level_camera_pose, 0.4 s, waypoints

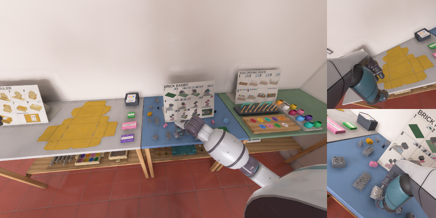R 109 684 467, -1 100 0, -27 0 96, 12, tips 21 35 153, 23 81 155, 9 54 85. L -613 318 236, 0 100 1, 32 1 -95, 36, tips 21 -30 154, 30 -86 154, 5 -87 154. Base. Camera 712, 0 69 73, 100 0 0
R527671367499600500473500596012t500500500i500500500m500500500 L347579309500600501532501405036t500500500i500500500m500500500 B500500500

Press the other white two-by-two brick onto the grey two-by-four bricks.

R531661367499600500475500597000t502520494i503482495m500500495 Li500499500
